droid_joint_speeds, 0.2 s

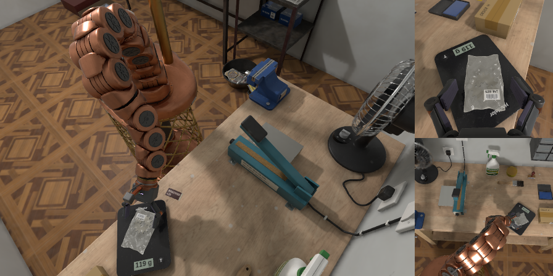R joints 30 9 13 34 41 -17 146, 466 -404 52, 33 -69 -65, -90 -44 0, 96. Torso joints 606. Camera 773 -358 837, -39 36 -85, 73 68 -5

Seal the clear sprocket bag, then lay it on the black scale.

[-0.05, -0.18, -0.19, 0.04, 0.60, 0.10, -0.19, 0.00, -0.006]
